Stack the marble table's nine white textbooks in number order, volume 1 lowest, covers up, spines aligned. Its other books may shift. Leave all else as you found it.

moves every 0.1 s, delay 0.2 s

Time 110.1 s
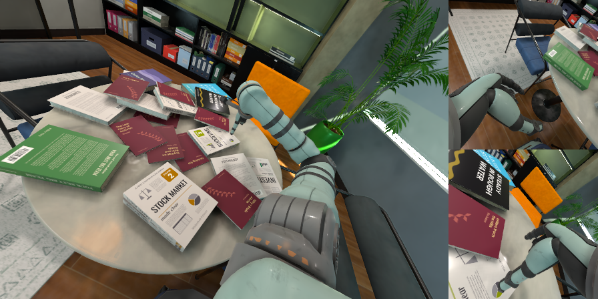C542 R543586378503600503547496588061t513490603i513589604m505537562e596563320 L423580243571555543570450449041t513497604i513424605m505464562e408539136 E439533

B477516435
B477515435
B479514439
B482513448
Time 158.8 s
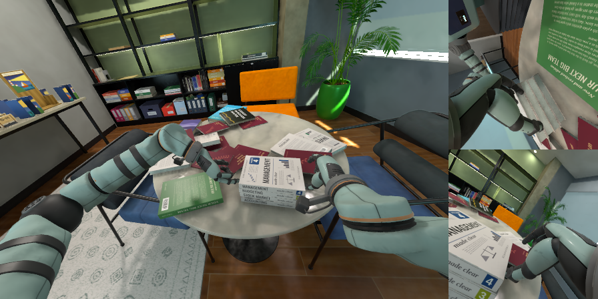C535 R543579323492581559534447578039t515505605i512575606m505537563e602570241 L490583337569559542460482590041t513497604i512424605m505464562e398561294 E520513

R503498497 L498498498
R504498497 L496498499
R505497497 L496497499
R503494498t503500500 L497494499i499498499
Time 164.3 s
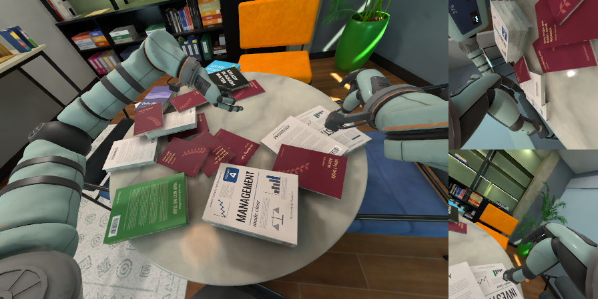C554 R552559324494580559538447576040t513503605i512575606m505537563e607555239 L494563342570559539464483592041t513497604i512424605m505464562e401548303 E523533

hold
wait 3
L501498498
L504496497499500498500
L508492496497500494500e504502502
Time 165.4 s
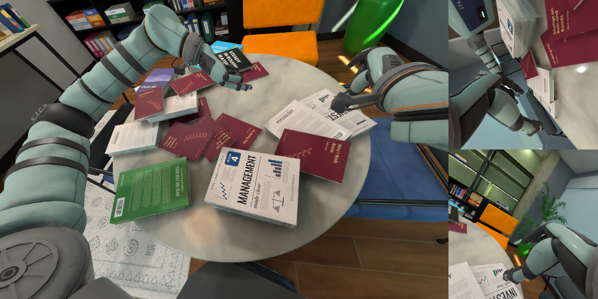C556 R553558324494580559539447576040t513503605i512575606m505537563e607554240 L499558341577553535463492593041t513497604i512424605m505464562e403547305 E524536

L524470498484495478500e510507505
L523465502481493476500e511507504
L521465508478491476500e512509505
L519466515475489477500e513508505
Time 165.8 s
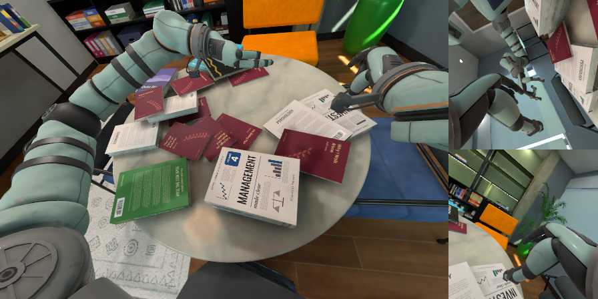C556 R553558324494580559539447576040t513503605i512575606m505537563e607554240 L510546340589535530460525588041t513497604i512424605m505464562e405549306 E524536

L516472522470487479500e514510505
L513477528467485482500e514509504
L512488532464484485500e515510504
L511500534462485489500e515509504
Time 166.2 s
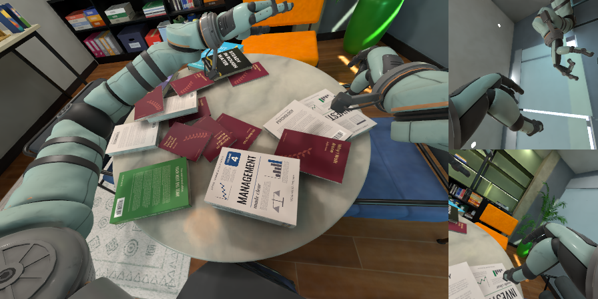C556 R553558324494580559539447576040t513503605i512575606m505537563e607554240 L518532349591519536462570561041t513497604i512424605m505464562e410551308 E524536

L510513533460487494500e515509504
L511525527459489498500e515509503
L512533519459491501500e515509503
L514539509460494504500e514508503
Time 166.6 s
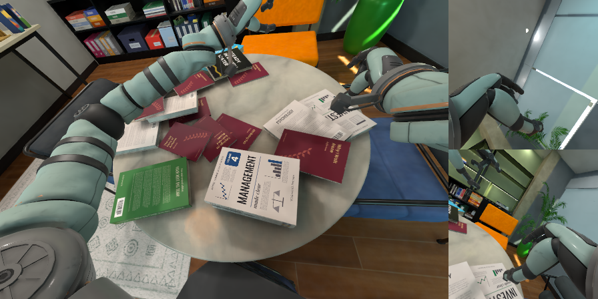C556 R553558324494580559539447576040t513503605i512575606m505537563e607554240 L523536364586531540465594502041t513497604i512424605m505464562e415554309 E524536

L515543499462498507500e514507503
L514541492464501507500e513505502
L513537483467504507500e512503502
L511532478470505508500e511502502
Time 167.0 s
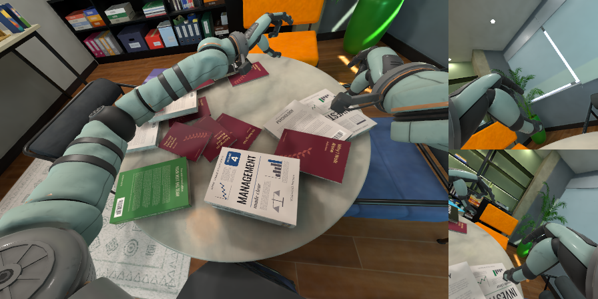C556 R553558324494580559539447576040t513503605i512575606m505537563e607554240 L529554366581556518460575447041t513497604i512424605m505464562e421557310 E524536

L510526476474506507500e510503502
L508520477479506506500e509503501
L506515479483506505500
L504509483487505503500
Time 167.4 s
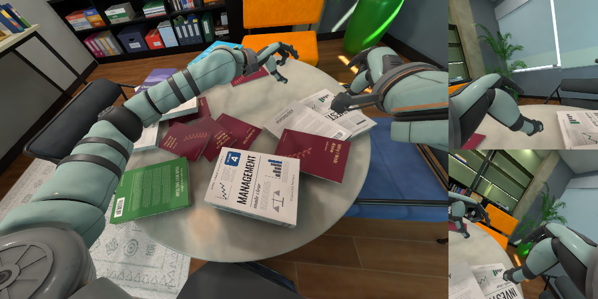C556 R553558324494580559539447576040t513503605i512575606m505537563e607554240 L534569357575565485449542425041t513497604i512424605m505464562e424558311 E524536

L502505488492503502500
L500501494497501501500
hold
hold
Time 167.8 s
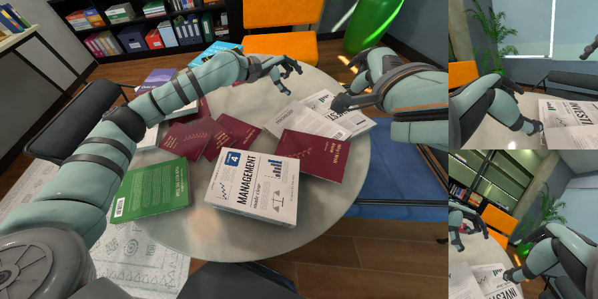C556 R553558324494580559539447576040t513503605i512575606m505537563e607554240 L535574350570564470442526423041t513497604i512424605m505464562e426559311 E524536

L500498499
hold
R500499497499500501500
R500500495498501503500
R500501492497501506500
R500503488494502509500
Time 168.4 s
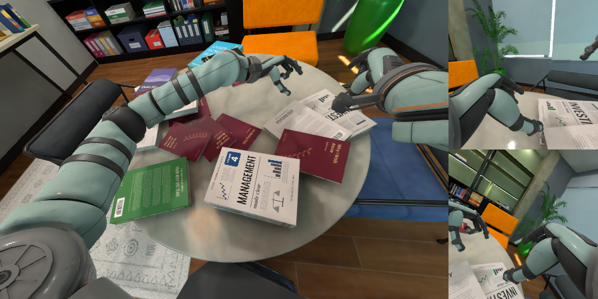C556 R553558323493581558539448576040t513503605i512575606m505537563e607554239 L535574350570564470442526423041t513497604i512424605m505464562e426559311 E524536

R502504485492503512500
R502505483492503514500
R501505482492503514500
R501506482491503514500
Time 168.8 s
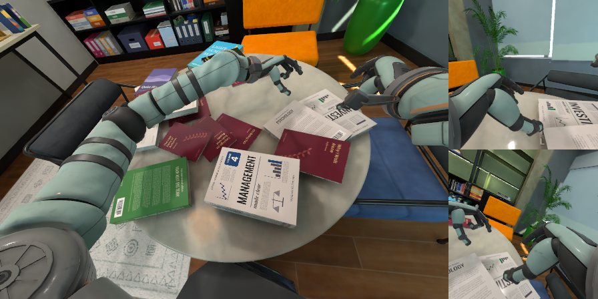C556 R553560318482584551549463579040t513503605i512575606m505537563e608554237 L535574350570564470442526423041t513497604i512424605m505464562e426559311 E524536

R502506483491503514500
R502505483491502514500
R501506482491502515500
R501506482491503514500
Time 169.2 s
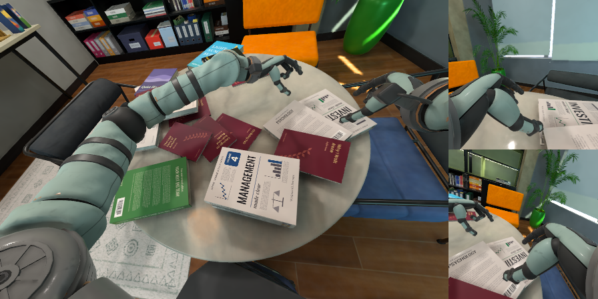C556 R553564310465584541559485580040t513503605i512575606m505537563e612554232 L535574350570564470442526423041t513497604i512424605m505464562e426559311 E524536

R502506482491503514500
R501506483491503514500
R501507483491503514500
R501506484492502513500
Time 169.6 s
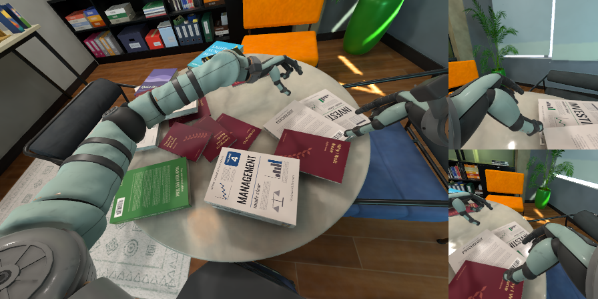C556 R553567302448579532563509577040t513503605i512575606m505537563e615554225 L535574350570564470442526423041t513497604i512424605m505464562e426559311 E524536

R501504487493502510500
R501502491495501507500
R500501495497500504500
hold
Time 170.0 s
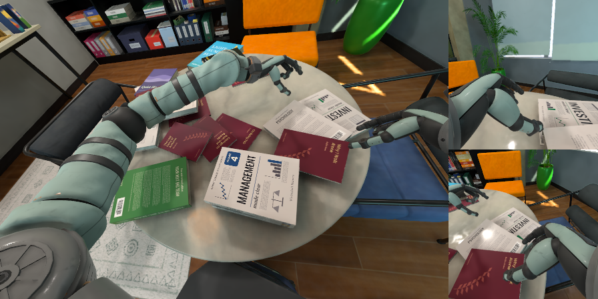C556 R554570296436572526562529573040t513503605i512575606m505537563e618554218 L535574350570564470442526423041t513497604i512424605m505464562e426559311 E524536

R500498499500500500500
hold
hold
R502508498503499500500 L500502499503499500500
R504517497505499500500 L500507499505499500500
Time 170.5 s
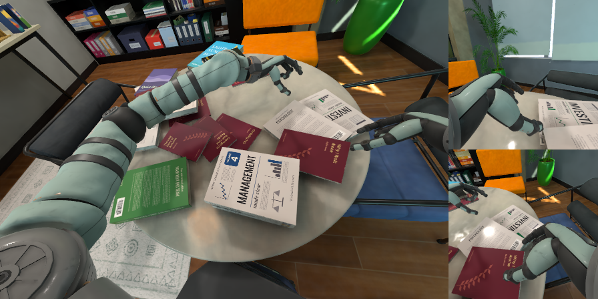C556 R554570295434571525561532572040t513503605i512575606m505537563e619554217 L535574350570564470442526423041t513497604i512424605m505464562e426559311 E524536

R503520498 L500514498503499500500
R501520499 L500518498
R500516499 L500516499
R499511499 L500511499
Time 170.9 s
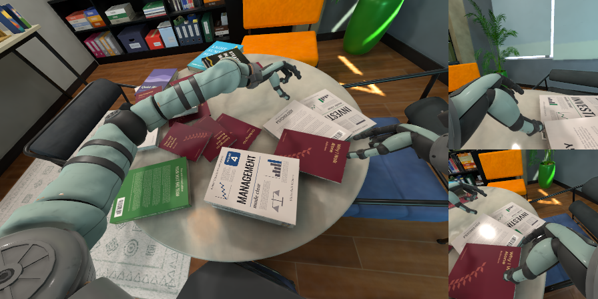C556 R555578295434570527560529574040t513503605i512575606m505537563e619559213 L535579351571566474444530423041t513497604i512424605m505464562e426561311 E524536

R499507499 L499506498
R499503500 L499503498
R498501502 L501500496
R496500504 L504499493
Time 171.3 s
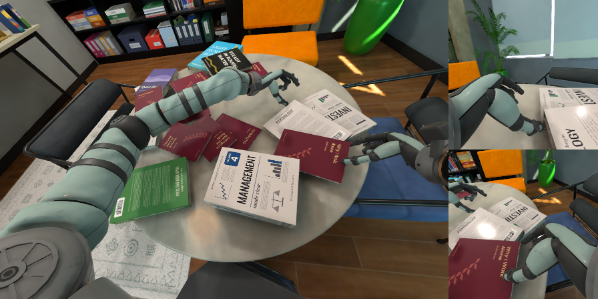C556 R555583295434570527560529574040t513503605i512575606m505537563e618563211 L535584351571566474444530423041t513497604i512424605m505464562e426565309 E524536

R495499506 L504498492
R495498506 L504497492
R496495503 L503496494
R497493502501499500500i504501500 L502495496
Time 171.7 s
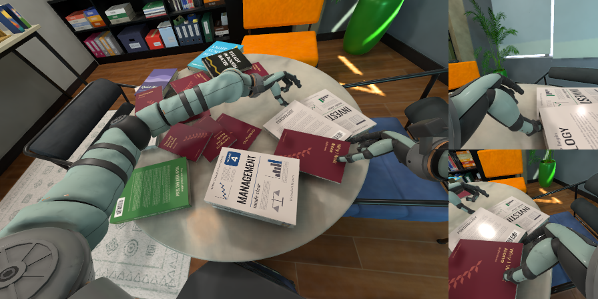C556 R554584297434570527561529574040t513503605i510575606m505537563e617564213 L537584349571566474444530423039t511496604i512424605m505464562e426565310 E524536

R496491504 L500493501t506503501
R493489508 L497491505t508503501
R489491514i505501500 L492492511t510503501
R486494519 L489494516t511503500
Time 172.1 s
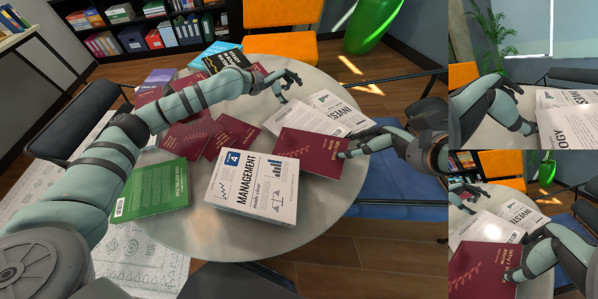C556 R553581299434570527561529574040t513503605i510575605m505537563e617564216 L536582349570566474443530423039t506495604i512424605m505464562e426564310 E524536

R484495523i505501500 L487496520t512504500
R483496525 L487497521t513504500
R483496525i505502501 L487497521t514504500
R483495524 L487497521t515504500
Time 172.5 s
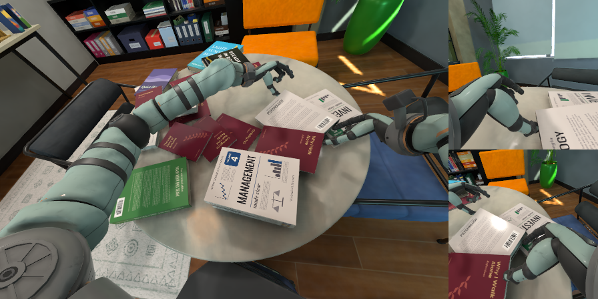C556 R548580307434570527561529574040t513503605i512574605m505537563e613564225 L531580358570566473443530424039t507496604i512424605m505464562e426564310 E524536

R482493522501499501500i506503501 L488495519t516504500
R483490520500499502500 L489491515499499500500t516504500
R483482512499499504500 L489483508498499503500t517504500
R483473504499499506500 L488475500497499505500
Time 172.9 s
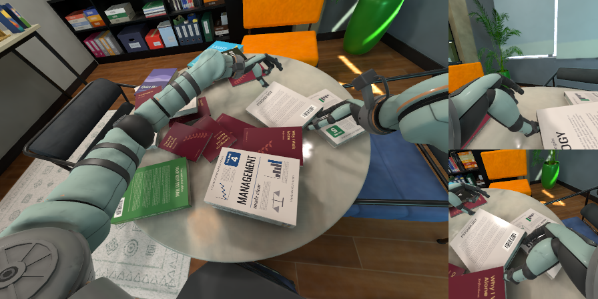C556 R542578317434570527561530574040t513503605i512575605m505537563e606564236 L524579368570566473443530424039t509496604i512424605m505464562e429565310 E524536

R482465496498499507500 L487467491496499506500t518504500
R481461491498499507500i506502500 L487462486495499506500e486469503
R481459489498499507500 L488461485496499505500
R483461490498498506500 L489463485497499505500
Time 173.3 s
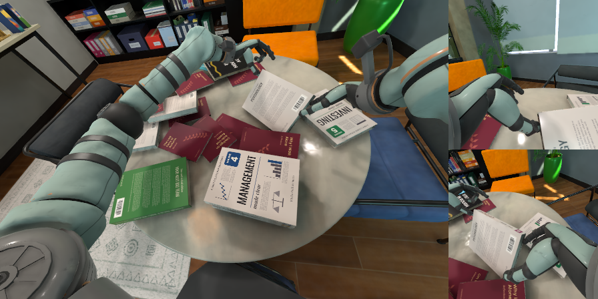C556 R535566318429566524559537572041t513503605i512576605m505537563e603558242 L518568368564571471440522423040t510496604i512424605m505464562e426557311 E524536

R487470494499498504500 L493470488497499503500
R493480495499499503500i499500500 L495479494498499502500t499500500
R498489497i496499500 L497489497t489498500
Ri496499500 L499495498t488498500
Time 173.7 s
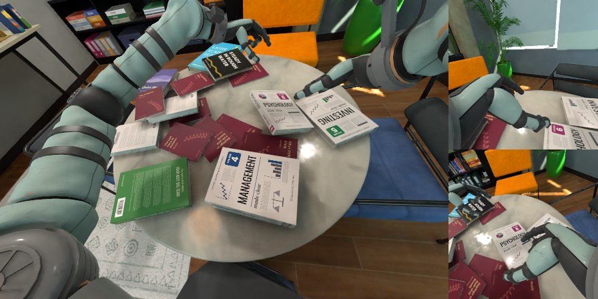C556 R529553315424561522556543571041t513503605i518577605m505537563e602548246 L513555364560573468440515422043t526499604i512424605m505464562e420546312 E524536

Ri497499500
R500498498
R499499498501500500500 L500499499
R498505496502500500500 L502503499500502501500
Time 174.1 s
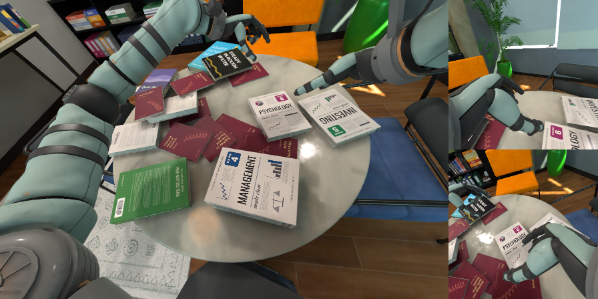C556 R529551314423561522555544571041t513503605i513576605m505537563e602547246 L513553364560574468440514421041t513497604i512424605m505464562e419544311 E524536

R498513493504500499500 L505508499501504503500
R497525489508501499500e503530491 L510515501503507505500
R494535485510501499500e502541487 L514522502504510506500
R494539483511501498500 L516528502505512507500
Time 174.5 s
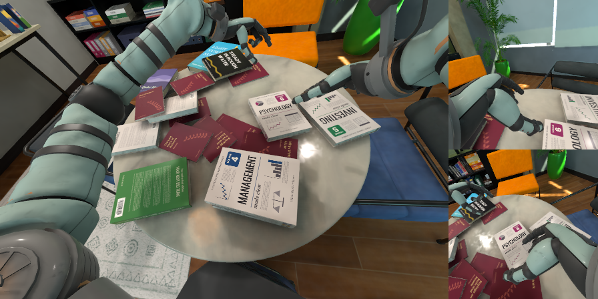C556 R528556312424560525556540573041t513503605i512576605m505537563e603550245 L514557364556576466436513424041t513497604i512424605m505464562e422545312 E524536

R493538483511501498500 L517529502506513508500
R494528486508501499500 L516528502505513508500
R496517491506500499500 L514525502505511507500
R498508495503500499500 L510518500504508505500
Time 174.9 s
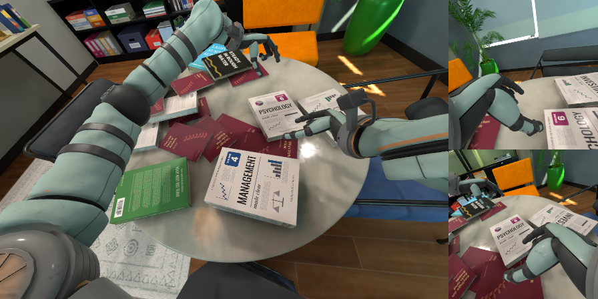C556 R525573306426557536558527577041t513503605i512576605m505537563e603567238 L521570366540584463421510439041t513497604i512424605m505464562e435548314 E524536

L506511499503505503500
L503504499
hold
hold
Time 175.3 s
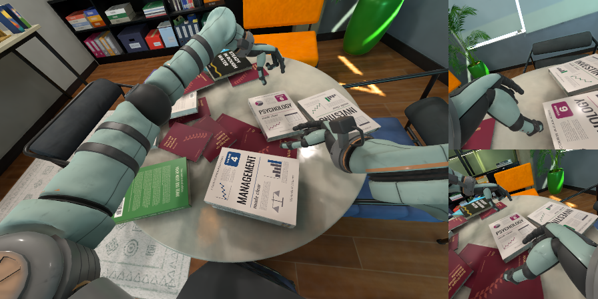C556 R524576304427556538558523578041t513503605i512576605m505537563e603573235 L525578367530588463414508449041t513497604i512424605m505464562e447549313 E524536

R500499499
hold
hold
R499498500 L498498498
R499499500
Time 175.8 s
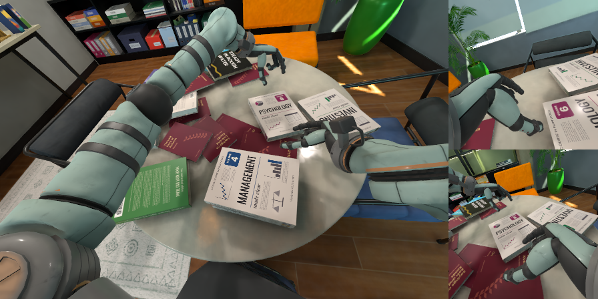C556 R524576305427556538558523578041t513503605i512576605m505537563e603573235 L525578367530588463415508449041t513497604i512424605m505464562e448549313 E524536

hold
L499497497
hold
L499498498
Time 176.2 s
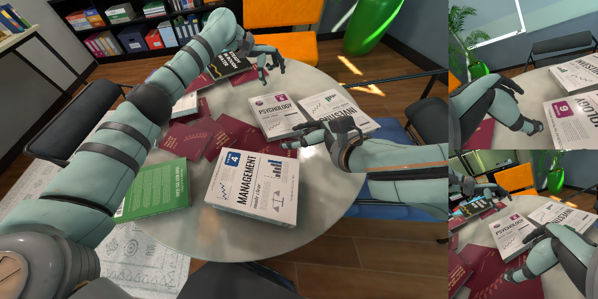C556 R524577305427556538558523578041t513503605i512576605m505537563e603573235 L524578367530588463415508449041t513497604i512424605m505464562e448549313 E524536

R500501499 L500501498
R501505499 L501505497
R501511499 L500511496500500501500
R500517499 L499517497
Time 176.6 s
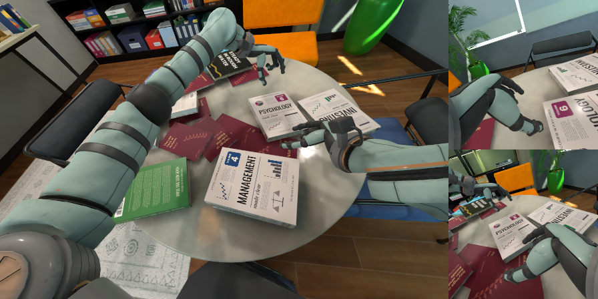C556 R524577305427556538558523578041t513503605i512576605m505537563e603573235 L524578367530588463415508449041t513497604i512424605m505464562e447550313 E524536

R499518499 L499518498500500500500
R500514499 L500513498
R500509499 L500508498
R500505499 L499505497
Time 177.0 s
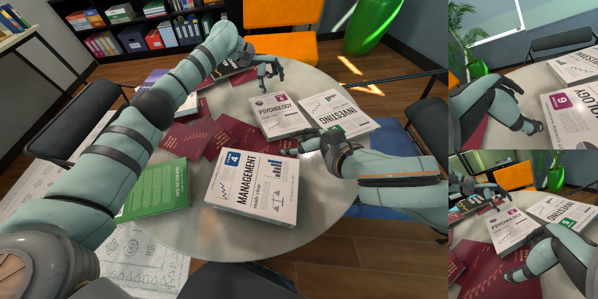C556 R524584305426556538558523578041t513503605i512576605m505537563e602578232 L525586366530588463415507449041t513497604i512424605m505464562e448553313 E524536

R499502500 L499502496
R498500504 L500499493
R498499506 L501498492
R498498506 L501498492
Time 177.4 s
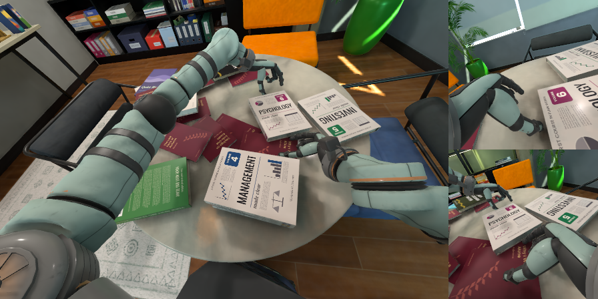C556 R525587305427556538558523578041t513503605i512576605m505537563e602580231 L525589366530588463415507449041t513497604i512424605m505464562e448555312 E524536

R498499506500499500500 L498499494500499500500
R498499506500496500500i501504500 L492499499500496499500
R497499510501492500500i502506500 L483499504500492499500t507502501e480501501
R497499515501488499500i502508500 L474499508500488499500t508503501
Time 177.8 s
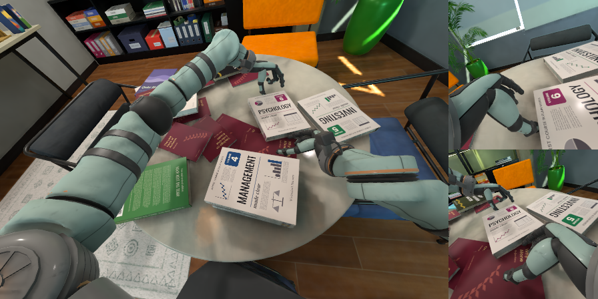C556 R524588308426556537558523578038t513503605i512571605m505537563e601580232 L525589364530588463415507448038t507495604i512424605m505464562e444556313 E524536

R496499519501485499500i502509500 L467499510500485498500t510504501
R496500522501482499500i502511500 L464499511501482498500t511505500
R496500523501482499500i502512499 L464499510501482498500t512506500
R495500524502483499500i502514499 L466500509501483498500t513506500
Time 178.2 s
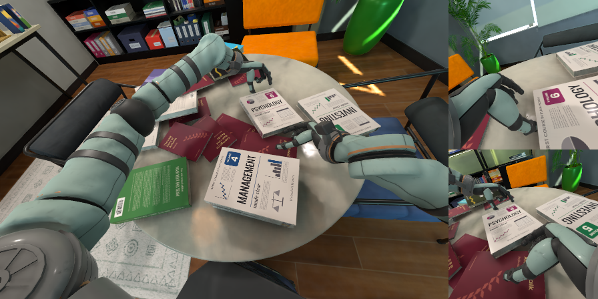C556 R523588313422557525544522587037t513503605i512569606m505537563e601576235 L514588368537588470425509435037t507494604i512424605m505464562e431556312 E524536

R495500523502484499500i502515498 L469500507500484499500t514506500
R495500521502486500500i501516498 L473501505500485499500t514506500
R495498519502488500500i502516498 L478500504501487498500t516506500
R494499517502489500500i502517498 L481499502501489499500t516507500
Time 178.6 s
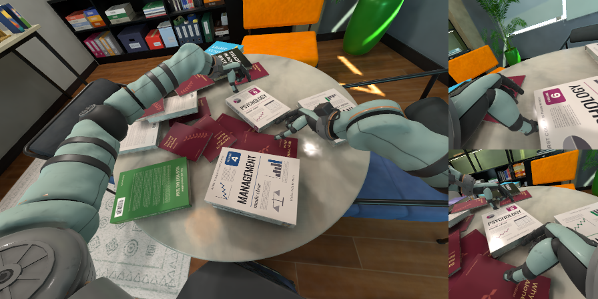C556 R522589322419559505521520596038t513503605i513571606m505537563e600570241 L499589374544588482443512418038t508495604i512424605m505464562e415555309 E524536

R494499516501490500500 L483500501500490499500t517507500e488493496
R494500514501491500500i503517498 L486501501500490499500t518506499
R494500512501493500500i503517497 L489501500500491499500t518506499
R494499508501494500500i504517497 L494499499500494499500t519504499
